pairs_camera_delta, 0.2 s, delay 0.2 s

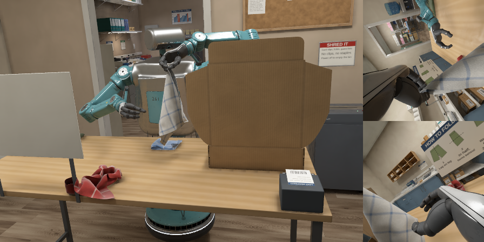R -191 -38 1406, 91 22 -34, -39 27 -88, 40, tips 15 19 124, 21 74 125, 4 74 125. L -54 -222 1279, -15 66 -74, 98 0 -20, 0, tips 14 -43 122, 21 -54 124, 4 -54 124. Base. Camera 536, -7 -96 -27

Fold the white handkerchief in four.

R: grip=-1 thumb thumb_x=+0 thumb_y=+0 thumb_z=+0 index index_x=+0 index_y=+0 index_z=+0 middle middle_x=+0 middle_y=+0 middle_z=+0 | L: position x=-3 y=-2 z=+6 rotation rx=+6.1 ry=+6.3 rz=-2.5 thumb thumb_x=+2 thumb_y=-4 thumb_z=-1 index index_x=-1 index_y=+4 index_z=-1 middle middle_x=+0 middle_y=+0 middle_z=+0 | base forward=+0 left=+0 turn_left=+0.0
